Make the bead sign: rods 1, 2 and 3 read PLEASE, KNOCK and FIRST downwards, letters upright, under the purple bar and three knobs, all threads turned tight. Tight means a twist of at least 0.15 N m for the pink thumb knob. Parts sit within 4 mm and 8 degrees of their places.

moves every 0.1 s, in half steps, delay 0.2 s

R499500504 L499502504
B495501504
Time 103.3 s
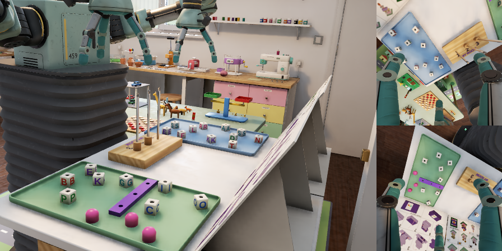C516 R457518441500600500549500587142t500418647i571541647m429541647e397479417 L501523529500600500451500413142t500582647i571459647m429459647e514478600

B482503515
B468505526
B462506531
L490496513 B466506527
R500502502 B480504516
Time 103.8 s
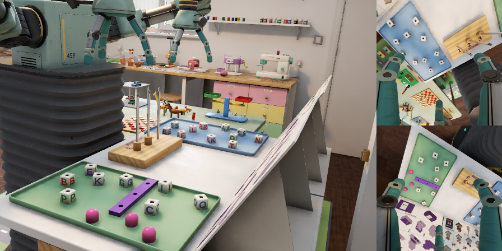C516 R457518450500600501545500589142t500418647i571541647m429541647e397479422 L496524540500600501455500411142t500582647i571459647m429459647e506478609

hold
hold
hold
hold
hold
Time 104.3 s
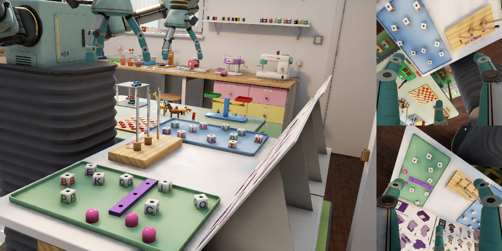C516 R455518456499600501541500591142t500418647i571541647m429541647e397479428 L491524548500600501459500409142t500582647i571459647m429459647e496478620

hold
hold
hold
hold
hold
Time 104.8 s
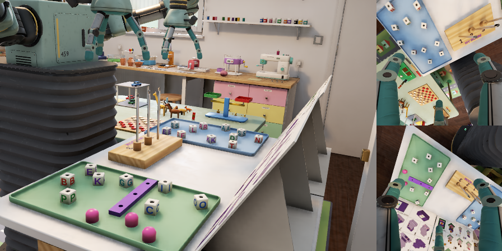C516 R454517458500600500541500591142t500418647i571541647m429541647e397479428 L490523550500600500459500409142t500582647i571459647m429459647e496478621

hold
hold
hold
hold
L498502502
L496504501498500502500
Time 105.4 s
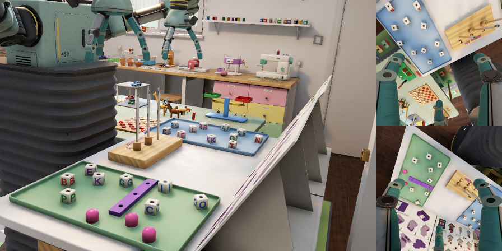C516 R455518458500600500541500591142t500418647i571541647m429541647e397479428 L491523549500600500459500409142t500582647i571459647m429459647e496478621

L494504501496500501500
L492506499493500503500e502500486
L490508497491502505500e502500488
L487510494489502508500e501502492
L483512493486502510500e503506494
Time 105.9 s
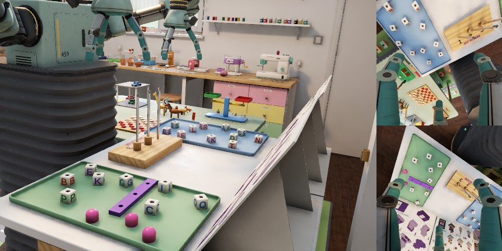C516 R455518458500600500541500591142t500418647i571541647m429541647e397479428 L490523549499600499459499409142t500582647i571459647m429459647e497479621

L479512491484500512500e503508496
L475510488482500514500e504512499
L472510486479498517500e504514501
L468510485477498519500e503514505
L462508482475496523500e503516507
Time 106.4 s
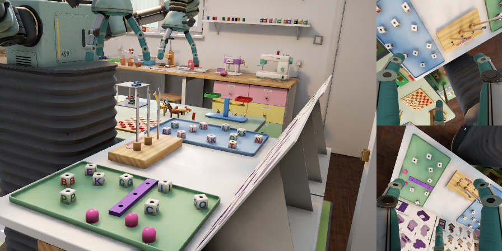C516 R455518458500600500541500591142t500418647i571541647m429541647e397479428 L487525547494599491458489410142t500582647i571459647m429459647e497481624

L458504480472494524500e503516510
L455500477470492528500e502518512
L449494476469490532500e502520514
L447488476467488536500e501524518
L445480476466486540500e499520518
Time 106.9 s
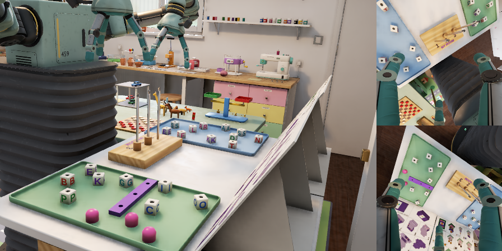C516 R455518458500600500541500591142t500418647i571541647m429541647e397479428 L479526542479594473465467413142t500582647i571459647m429459647e497485629

L445472476464482541500e499524522
L445464476463480545500e499526524
L447454476462476551500e497526524
L452446479464474555500e496528528
L460438480465470560500e494526525
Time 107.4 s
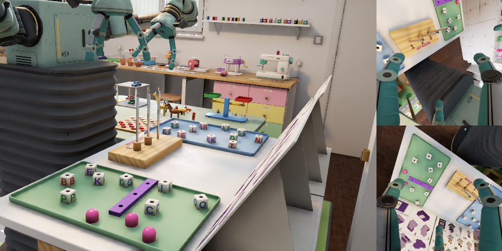C516 R455518457500600500541500591142t500418647i571541647m429541647e397479428 L468521535461577450485441421142t500582647i571459647m429459647e496490636

L470430484465466564500e492526529
L480424487466464566500e491528531
L493418491468462570500e490524529
L507416495467460572500e488522529
L522416499469456576500e487524533
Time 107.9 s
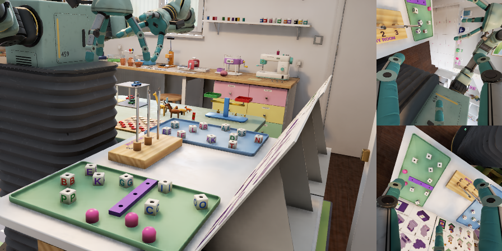C516 R455518457500600500541500591142t500418647i571541647m429541647e397479428 L460508530450543425527426439142t500582647i571459647m429459647e493496646

L540418506471454579500e486522528
L555420510471454579500e486518524
L571428514473452579500
L587434516473450577500
L600442518475448575500
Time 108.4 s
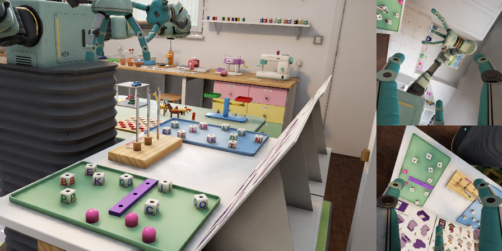C516 R455517458500600500541500591142t500418647i571541647m429541647e397479428 L463492528460506408572440465142t500582647i571459647m429459647e489502655

L610454522478446572500e500506498
L618468523482446566500e505506493
L620484525487446563500e510506483
L616504525494448558500e515504480
L610520524500450555500e518506472
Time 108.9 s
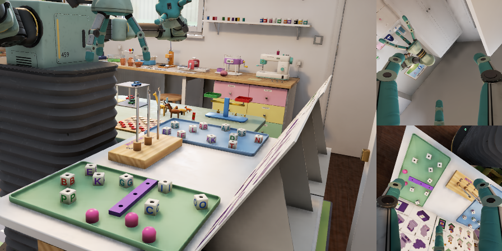C516 R455517458500600500541500591142t500418647i571541647m429541647e397479428 L485477531503477403599487506142t500582647i571459647m429459647e486506660

L600532524509452550500e521504465
L587546525515456549500e523510463
L575560527522460546500e523510465
L562572529526464544500e522508459
L548578531531468541500e522506461
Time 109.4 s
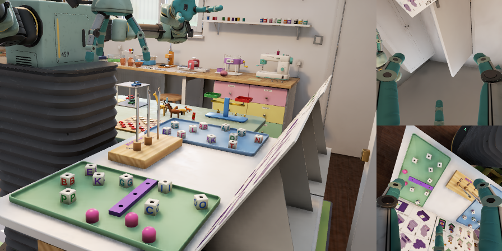C516 R455518457500600500541500591142t500418647i571541647m429541647e397479428 L507480536542486410589522539142t500582647i571459647m429459647e487508658

L536582533535472539500e522506459
L521588533537478538500e522512463
L509588536540484534500e520512460
L499586538542488532500e520510462
L490580541544492529500e520506462
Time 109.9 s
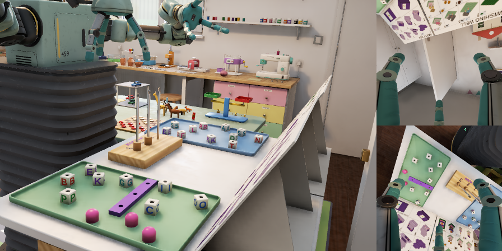C516 R455518458500600500541500591142t500418647i571541647m429541647e397479428 L517496541560518422570535562142t500582647i571459647m429459647e489510655

L482576540545496527500e520504460
L476572541543500524500e517504464
L472564540541504522500e517506464
L470558540540508520500e517510468
L470552540538512518500e515506466
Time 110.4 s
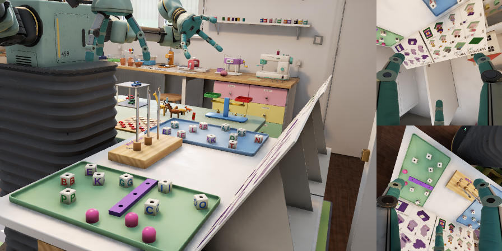C516 R455518458500600500541500591142t500418647i571541647m429541647e397479428 L516511548558548434561528574142t500582647i571459647m429459647e490513652

L470544538536514515500e515502468
L470538538534514513500e515500466
L471534536531514510500e515504468
L473530533529516508500e515502468
L475526531525516508500e512500471
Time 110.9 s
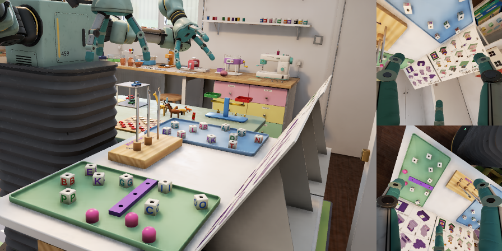C516 R455518458500600500541500591142t500418647i571541647m429541647e397479428 L509523556546572448563515576142t500582647i571459647m429459647e491515650

L480520529523516505500e512498469
L480518525520514505500e512498471
L483514522518514505500e514500474
L485512520514512504500e511498477
L490510517512510502500e511496477
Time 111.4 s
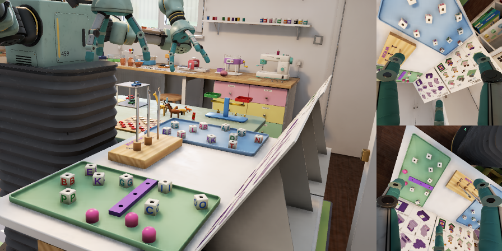C516 R455518458500600500541500591142t500418647i571541647m429541647e397479428 L504527562538582457570505571142t500582647i571459647m429459647e492517648

L492508515510508501500e511496479
L492508511508508501500
hold
L497504506
hold
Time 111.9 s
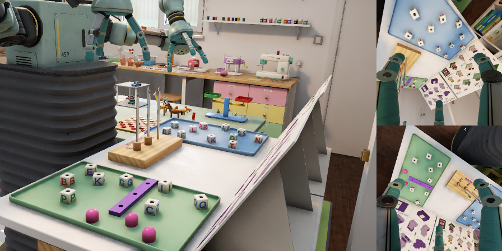C516 R455518458500600500541500591142t500418647i571541647m429541647e397479428 L502529564534586461575501566142t500582647i571459647m429459647e492518647

hold
hold
hold
L499504508
hold
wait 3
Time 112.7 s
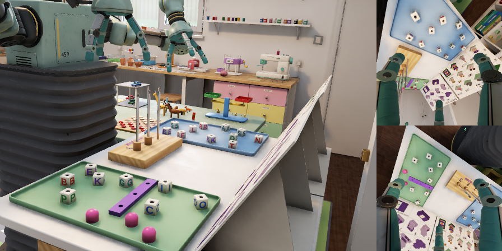C516 R455518457500600500541500591142t500418647i571541647m429541647e397479428 L501529565533587462576500565142t500582647i571459647m429459647e492518647

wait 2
R499502506502496500500
R499506510504494499500
R500508514506490499500
R500510516508486497500e481510489
R501512520510482497500e481510489
R501514524513478496500e479508489
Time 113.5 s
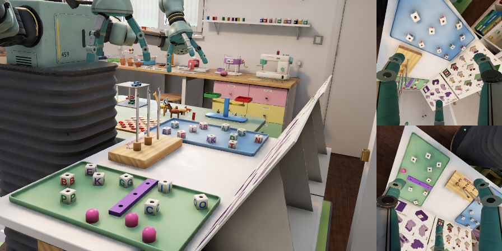C516 R455518458500600502539499592142t500418647i571541647m429541647e397480428 L501530565533587462576500565142t500582647i571459647m429459647e492518647

R502516531517474494500e479512489
R501516536521472493500e479514489
R502516541523470491500e478520487
R501514547526468490500e478522487
R503512553530466486500e478522487
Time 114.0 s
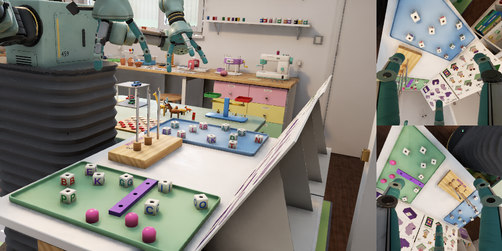C516 R455520462502599510526490596142t500418647i571541647m429541647e395481427 L501530565533587462576500565142t500582647i571459647m429459647e492518647

R502510559535464485500e476522486
R503506563537466481500e474522486
R502502569541466480500e474524486
R504496573544468476500e474526486
R503490575548470473500e472528486
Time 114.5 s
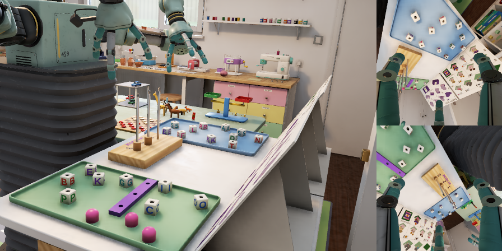C516 R456523473505594533500467595142t500418647i571541647m429541647e393484425 L501530565533587462576500565142t500582647i571459647m429459647e492518647

R505480578551474469500e466534483
R507472576553478467500e468530485
R510460574555484466500e466532485
R514452569558490464500e467530487
R519444561560498464500e466532487
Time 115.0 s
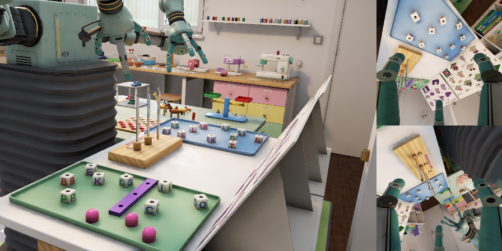C516 R457521487511580559476444579142t500418647i571541647m429541647e390489423 L501530565533587462576500565142t500582647i571459647m429459647e492518647

R525436550560506464500e460530486
R533432537560514464500e460534486
R539428522559522466500e461532488
R546430505557530468500e459536488
R553434485554540473500e459532490
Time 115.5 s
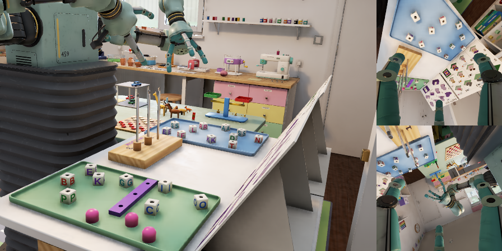C516 R461508500525543587456425550142t500418647i571541647m429541647e385494421 L501530565533587462576500565142t500582647i571459647m429459647e492518647

R559442466551548479500e457536490
R566452449547556484500e461530492
R568462435540560490500e461528492
R569468425535564497500e465526493
R568474421530564502500e472518496
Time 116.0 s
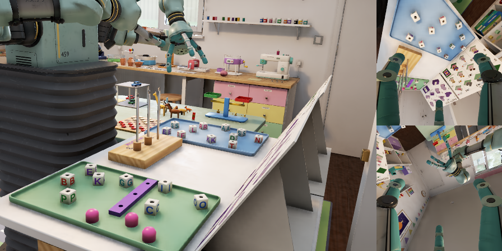C516 R471495498549507587451419534142t500418647i571541647m429541647e380499420 L501530565533587462576500565142t500582647i571459647m429459647e492518647

R564480420527564510500
R558490421522562515500
R550498422519560521500e488506498
R540510421515558524500e488506498
R529526425512554530500e490508499
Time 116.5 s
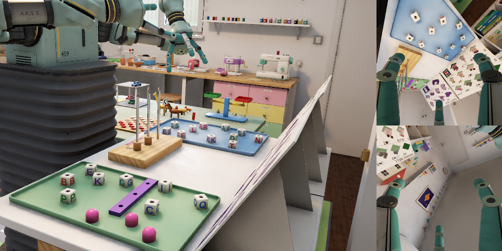C516 R487488481583490555468411533142t500418647i571541647m429541647e377501419 L501530565533587462576500565142t500582647i571459647m429459647e492518648

R518540428509552534500e488502498
R507552434505548539500e488496498
R494562441500544542500e492496501
R483568449497540546500e488498498
R472574456493536549500e490498499
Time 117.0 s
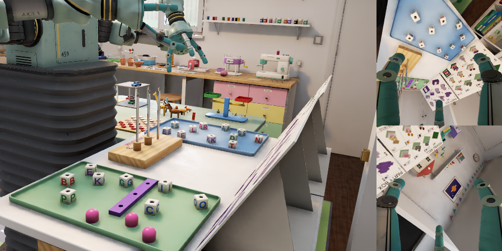C516 R494493464598505521498405532142t500418647i571541647m429541647e377501419 L501530565533587462576500565142t500582647i571459647m429459647e492518647

R461576462491532551500e490500499
R452576467488526553500e488498498
R443574472486522553500e486498498
R438570479482516552500e488500498
R432566482480512552500e492500501
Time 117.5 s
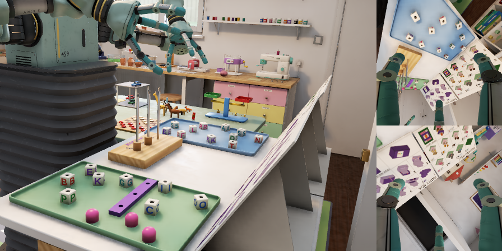C516 R489508454593536497536412531142t500418647i571541647m429541647e378500419 L501530565533587462576500565142t500582647i571459647m429459647e492518647

R429560486478508551500e490502499
R427552488479504549500e488504498
R427546489479500548500e490500501
R428538492477498545500e490504499
R430532492478496543500e490504499
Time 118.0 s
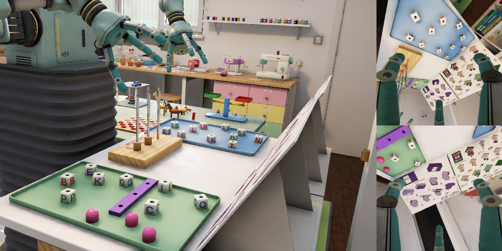C516 R475521449575564483565434537142t500418647i571541647m429541647e378499420 L501529565533587462576500565142t500582647i571459647m429459647e492518647

R434526493478492541500e488504498
R438520493478490539500e488502498
R442514494479490535500e488502498
R446508494479488531500e486502498
R452506493482488530500e488504498
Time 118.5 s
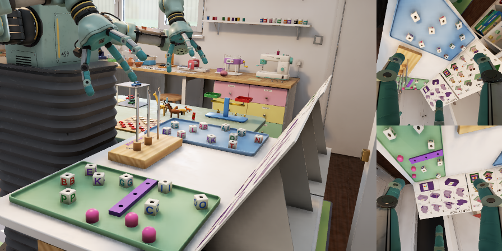C516 R462528446556579475578459547142t500418647i571541647m429541647e378499420 L501530565533587462576500565142t500582647i571459647m429459647e492519647

R458504494482488528500e490504499
R462504495484488524500e486506498
R468500495485488520500e484504498
R472498498487490518500e486510496
R476498499488490514500
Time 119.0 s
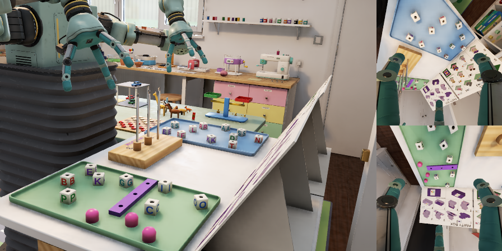C516 R451530443540586467580485558142t500418647i571541647m429541647e379498420 L501530565533587462576500565142t500582647i571459647m429459647e492519647

R482500499490492513500
R486498500493494509500
R490498501493494507500
hold
R495500503497498504500
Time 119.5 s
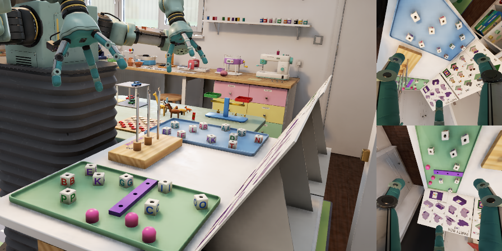C516 R447530442534587463577497564142t500418647i571541647m429541647e379498420 L501530565533587462576500565142t500582647i571459647m429459647e492518647

hold
hold
hold
hold
hold
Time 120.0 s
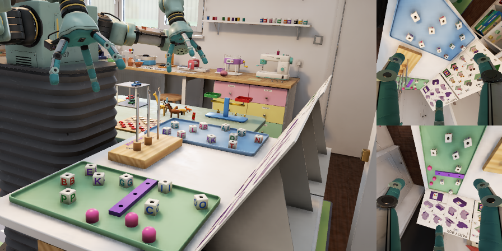C516 R446530442532587462576500565142t500418647i571541647m429541647e379497420 L501530565533587462576500565142t500582647i571459647m429459647e492518647

R499500506
R499500510
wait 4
Lt500497499i498501499m502501499
Lt500491503i490506503m510506503
Lt500482505i480512506m520512506
Lt500481505i480512505m520512505
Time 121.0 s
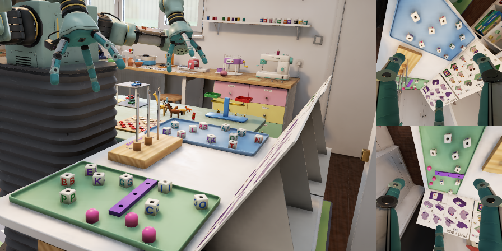C516 R446530442532587462576500565142t500418647i571541647m429541647e379497420 L501530565533587462576500565142t500580646i569460647m431460647e492518647

Li480512503m520512503
Lt500491500i479512501m521512501
Lt500493499i480511499m520511499
Lt500493499i480511498m520511498
Lt500490498i480511496m520511496
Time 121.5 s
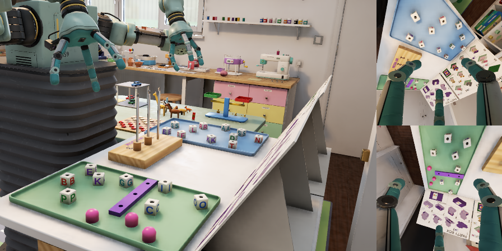C516 R446530442532587462576500565142t500418647i571541647m429541647e379497420 L501530565533587462576500565090t500559652i543475652m456475652e492518647

Lt500488497i484509495m516509495
Lt500488496
Li495503498m505503498
hold
hold
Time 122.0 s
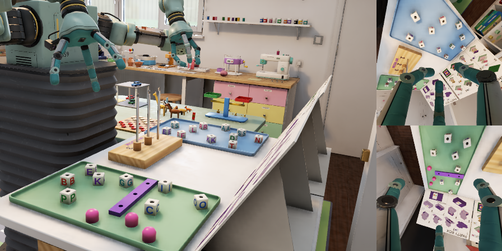C516 R446530442532587462576500565142t500418647i571541647m429541647e379497420 L501530565533587462576500565037t500542647i516491647m484491647e492518647

Rt500502500i496497501m504497501
Rt500517505i480489506m520489506
Rt500517505i480488506m520488506
Rt500516504i479488504m521488504
Rt500509501i479488502m521488502
Rt500507500i479488500m521488500
Rt500507499i480488498m520488498
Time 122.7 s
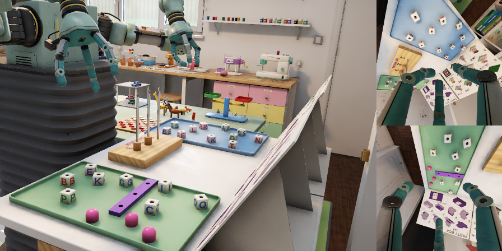C516 R446530442532587462576500565112t500433651i554531652m446531652e379497420 L501530565533587462576500565033t500540647i515491647m485491647e492518647

Rt500508499i480489497m520489497
Rt500511498i484491496m516491496
Rt500512497i488493495m512493495
Rt500512496
Rt500508497
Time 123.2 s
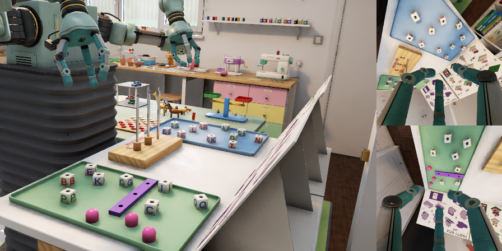C516 R446530442532587462576500565052t500448651i522513650m478513650e379497420 L501530565533587462576500565033t500540647i515491647m485491647e492518647

hold
hold
R501514508 L494516501
R505534511500502500500 L486532498500502500500
R510566516500510500500e510548499 L477554495500512500500
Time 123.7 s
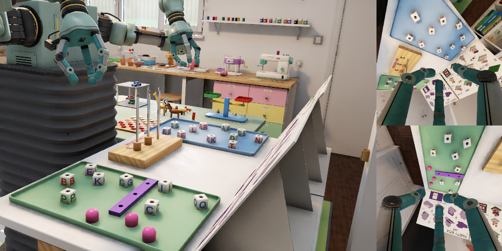C516 R446530442532587462576500565034t500460647i515509647m485509647e379497420 L501530565533587462576500565033t500540647i515491647m485491647e492518647

R516592518500522500500 L471570492500524500500
R517606521500534500500 L471574492500536500500e489584480
R517610521500544500500 L475570494500546500500
R515608520498550498500 L477564495498550500500
R514606518498552498500 L479562495498552500500
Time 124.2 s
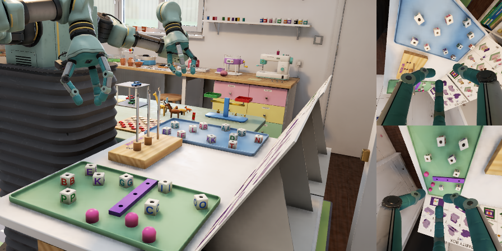C516 R448544444527587459583500555034t500460647i515509647m485509647e385503420 L497540563527587459584500555033t500540647i515491647m485491647e490528647

R512606518500552500500 L480562495500554500500
R512606516500550500500e548550519 L480562495500554500500
R512608516500550500500e544562520 L482562495500554500500
R512606516500546500500e539564522 L482562497500554500500
R510592514500536498500 L484562498500554500500e477562466
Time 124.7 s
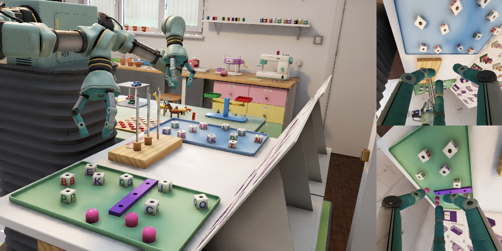C516 R451565447511587452597500523034t500460647i515509647m485509647e398509424 L492552561511587451598500521033t500540647i515491647m485491647e484545647

R506572511 L482562495500554500500e479558463
R503544508500510498500 L484562496500554500500e481552461
L484562496498554500500
R499508504 L484562496500552500500
L484562496500552500500
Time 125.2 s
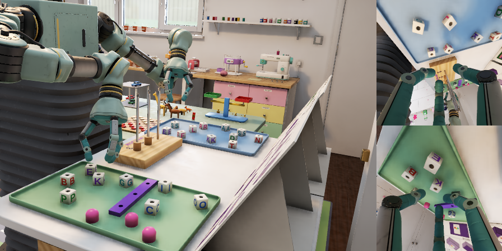C516 R452580448502587450600500504034t500460647i515509647m485509647e405519428 L489563560494587451599500488033t500540647i515491647m485491647e478558643

L484564496500552500500
L484566496500548500500
L484562496500536500500e483536461
L486554496500522500500
L490536499
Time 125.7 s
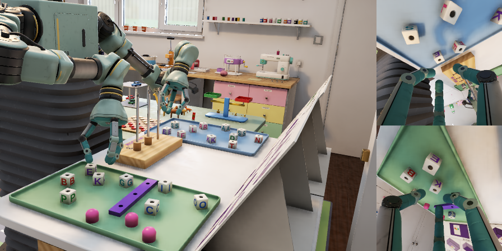C516 R452581448502587450600499504034t500460647i515509647m485509647e405520429 L485576558476587456588500452033t500540647i515491647m485491647e474565638

hold
L498510502500502500500
hold
hold
hold
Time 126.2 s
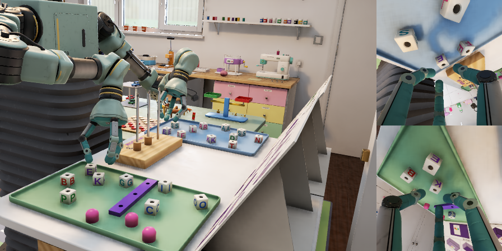C516 R452581448502587450600499504034t500460647i515509647m485509647e405520429 L484582558473587458584500446033t500540647i515491647m485491647e470570635

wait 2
L496514499
L493528495498498500500
L489542490
L488550488
L490546488
L493538493500500498500
